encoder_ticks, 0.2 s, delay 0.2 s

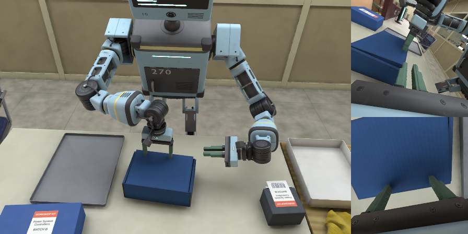R joints 102 15 -78 87 75 -97 75, 516 -30 114, 1 0 -100, -8 -100 0, 90. L joints 60 35 -27 81 121 -83 -64, 514 163 136, -13 -97 -19, -96 7 27, 12. Torso joints 401. Base. Camera 1314 71 934, -78 -3 -62, -5 100 1
3212,2217,1156,3043,2901,950,2902,90,2733,2444,1740,2964,3423,1101,1319,12,401,0,0,2048

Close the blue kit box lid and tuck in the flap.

3191,2215,1145,3032,2882,970,2895,90,2749,2461,1755,2966,3438,1081,1339,12,400,0,0,2048
